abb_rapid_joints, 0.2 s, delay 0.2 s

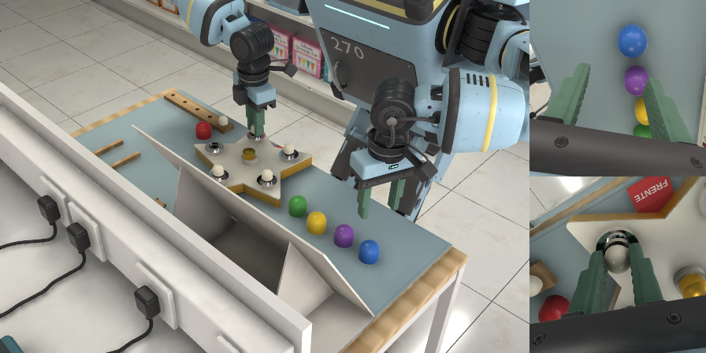R joints 130 32 -112 129 -88 71 -71, 358 -108 69, -1 2 -100, 26 96 1, 22. L joints 126 61 -99 120 94 -87 -54, 432 283 118, 0 0 -100, 92 -39 0, 51. Torso joints 416. Base. Camera 1117 694 809, -55 -56 -62, -71 71 -1
T_ROB_R: MoveAbsJ [130.2,32.0,-111.5,128.8,-88.4,70.8,-70.6], vmax, fine, tool0;
T_ROB_R: g_MoveTo 22.1;
T_ROB_L: MoveAbsJ [126.3,61.2,-99.5,120.1,94.2,-87.1,-54.4], vmax, fine, tool0;
T_ROB_L: g_MoveTo 51.2;
Set_torso [416.1];
Set_base [0.0,0.0,0.0];

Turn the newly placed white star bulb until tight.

T_ROB_R: MoveAbsJ [131.0,31.7,-111.9,128.8,-88.0,70.7,-15.1], vmax, fine, tool0;
T_ROB_R: g_MoveTo 18.1;
T_ROB_L: MoveAbsJ [126.6,61.2,-99.4,120.2,94.3,-87.2,-54.4], vmax, fine, tool0;
Set_torso [414.8];
